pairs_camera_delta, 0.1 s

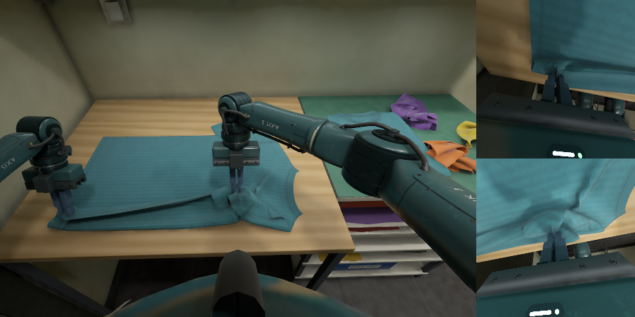R -4 74 607, 1 90 43, 100 -2 1, 4. L -433 132 589, 0 93 37, 100 -1 2, 6. Base. Head 0 46. Camera 1362, 0 -70 -72

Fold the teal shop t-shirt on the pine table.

R: position x=+0 y=+3 z=-11 rotation rx=-0.9 ry=+0.1 rz=+0.0 grip=-3 | L: position x=+0 y=+2 z=-8 rotation rx=-2.5 ry=+0.0 rz=-0.4 grip=+1 | base forward=+0 left=+0 turn_left=+0.0 | head pan=+0.1 tilt=+0.2
